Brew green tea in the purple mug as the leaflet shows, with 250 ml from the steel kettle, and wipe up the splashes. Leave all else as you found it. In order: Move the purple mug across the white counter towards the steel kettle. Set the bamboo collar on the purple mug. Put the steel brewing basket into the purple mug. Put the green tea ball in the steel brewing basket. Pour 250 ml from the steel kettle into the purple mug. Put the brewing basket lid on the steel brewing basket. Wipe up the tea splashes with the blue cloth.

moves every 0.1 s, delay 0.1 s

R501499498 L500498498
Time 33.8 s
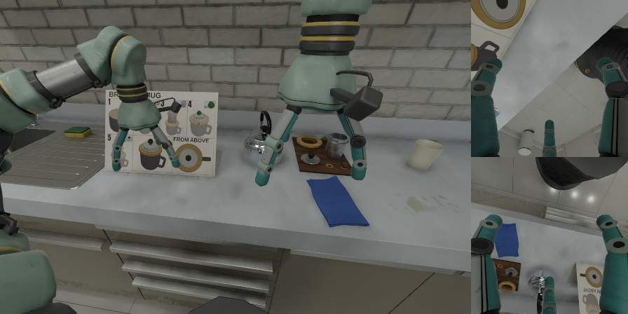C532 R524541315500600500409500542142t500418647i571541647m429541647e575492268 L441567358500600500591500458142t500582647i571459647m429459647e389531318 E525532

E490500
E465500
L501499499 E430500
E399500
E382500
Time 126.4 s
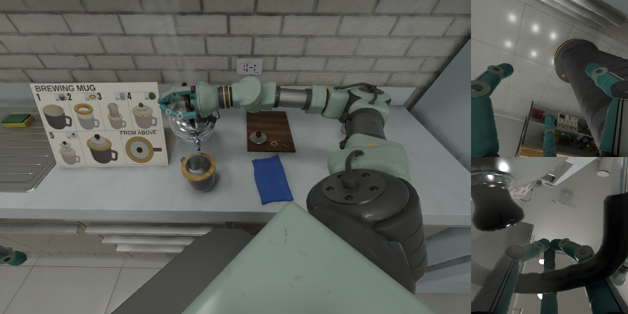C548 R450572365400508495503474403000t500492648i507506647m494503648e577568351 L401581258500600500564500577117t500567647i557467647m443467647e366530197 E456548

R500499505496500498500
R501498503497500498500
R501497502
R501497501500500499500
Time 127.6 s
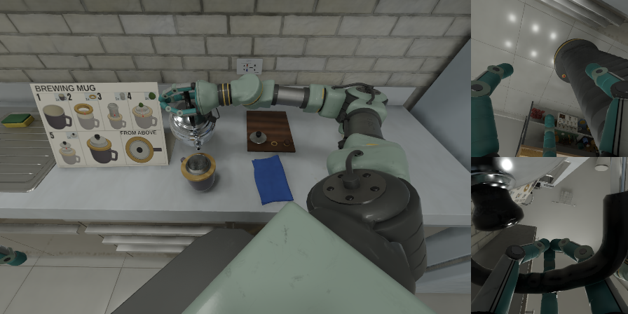C548 R449573367400508494503466406000t500492648i507505647m494503648e576568352 L402581258500600500564500577117t500567647i557467647m443467647e366530197 E456548

hold
R500497497
hold
hold
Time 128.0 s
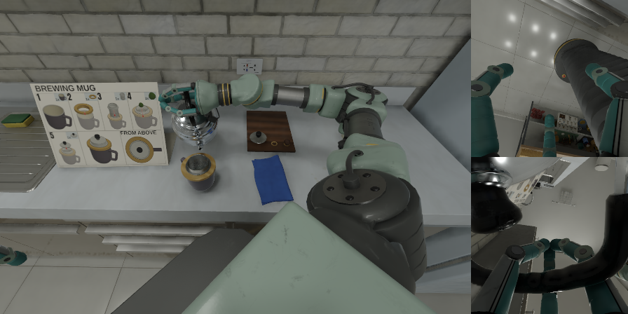C548 R449573367400508494503466406000t500492648i507505647m494503648e576568352 L401581258500600500564500577117t500567647i557467647m443467647e366530197 E456548

hold
hold
hold
R502497499
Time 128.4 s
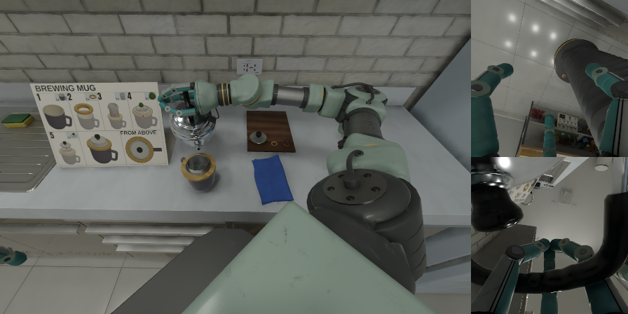C548 R449573367400508494503466406000t500492648i507505647m494503648e576568352 L402581258500600500564500577117t500567647i557467647m443467647e366530197 E456548

hold
R502495499
R502494499
R503493500
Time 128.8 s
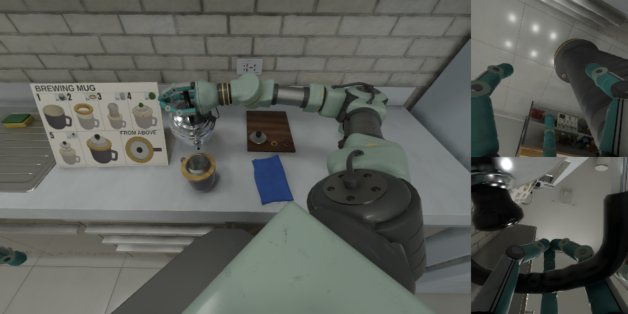C548 R449572367400508494503466406000t500492648i507505647m494503648e576568352 L402581258500600500564500577117t500567647i557467647m443467647e366530197 E456548

R505492501
R507492503501499498500
R510493505
R512497508502498498500
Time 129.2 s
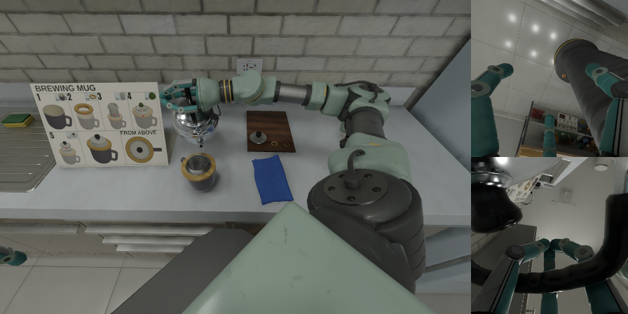C548 R450571368401508494503465406000t500492648i507505647m494503648e577567351 L402581258500600500564500577117t500567647i557467647m443467647e366530197 E456548

R515502511
R518509514502498498500
R520513516502498498500
R521519517502497498500
